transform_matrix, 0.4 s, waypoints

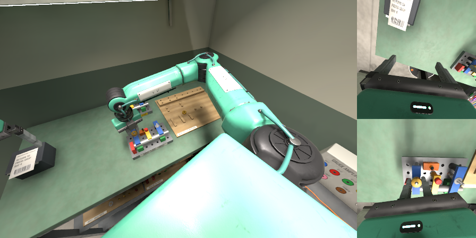R 515 -99 956, 1 -1 -100, 1 -100 1, 26. L 567 238 1093, 0 0 -100, 0 -100 0, 110. Base. Head -40 48. Camera 117 -50 1441, 51 -43 -75, -64 -77 0
right matrix: 1.000 0.005 0.006 0.515 0.005 -1.000 -0.005 -0.099 0.006 0.005 -1.000 0.956; gripper: 0.026
left matrix: 1.000 0.000 -0.002 0.567 0.000 -1.000 0.000 0.238 -0.002 0.000 -1.000 1.093; gripper: 0.110
base: 0.000 0.000 0.000
head: -0.695 0.843

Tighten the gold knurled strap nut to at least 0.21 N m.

right matrix: 0.600 -0.800 0.008 0.515 -0.800 -0.600 -0.006 -0.099 0.009 -0.003 -1.000 0.955; gripper: 0.000
left matrix: 1.000 0.000 -0.001 0.566 0.000 -1.000 -0.001 0.239 -0.001 0.001 -1.000 1.093
